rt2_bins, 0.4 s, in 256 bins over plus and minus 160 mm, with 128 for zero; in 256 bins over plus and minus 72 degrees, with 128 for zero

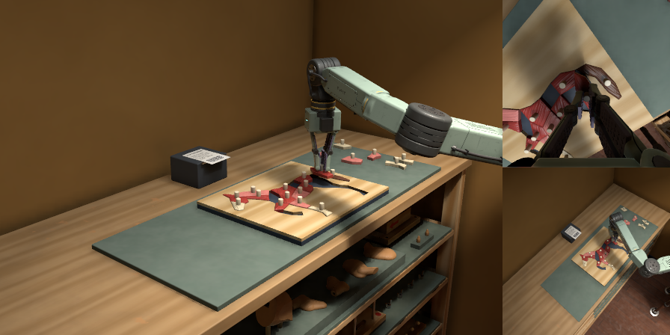R 721 183 80, -1 0 -100, -64 -77 1, 9. Base. Camera -118 1448 617, 61 -71 -34, -76 -65 0

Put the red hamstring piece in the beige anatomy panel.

0 128 128 114 128 128 128 255 128 128 128
